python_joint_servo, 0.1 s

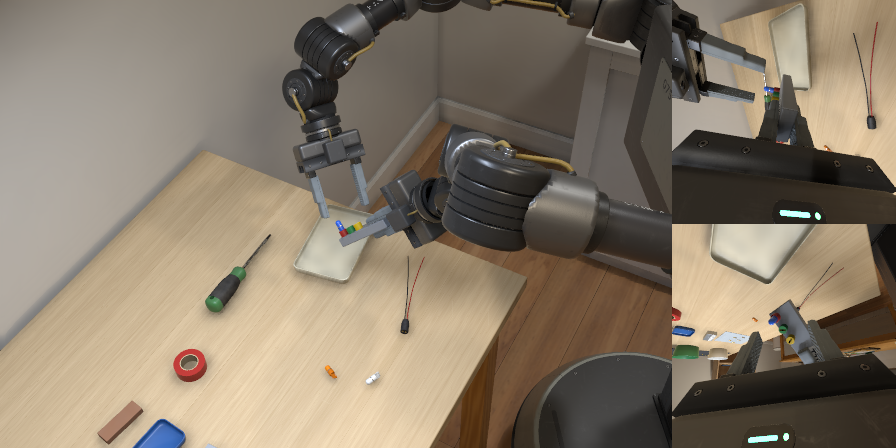R joints 97 26 -110 68 -53 47 31, 610 -138 152, -19 62 -76, -92 -38 -7, 64. L joints 110 -3 -119 107 -46 -33 -122, 555 -76 159, 61 -35 -71, -43 62 -66, 15. Torso joints 706. Camera 570 835 1172, 4 -67 -74, -100 3 -8
right.servo_j([1.696, 0.451, -1.918, 1.187, -0.919, 0.825, 0.547])
right.gripper.move(0.064)
left.servo_j([1.926, -0.061, -2.082, 1.875, -0.810, -0.572, -2.121])
left.gripper.move(0.015)
torso.move(0.706)

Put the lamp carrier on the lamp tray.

right.servo_j([1.764, 0.511, -1.936, 1.434, -0.821, 0.544, 0.446])
left.servo_j([1.968, -0.144, -2.120, 1.874, -0.900, -0.589, -2.084])
left.gripper.move(0.000)
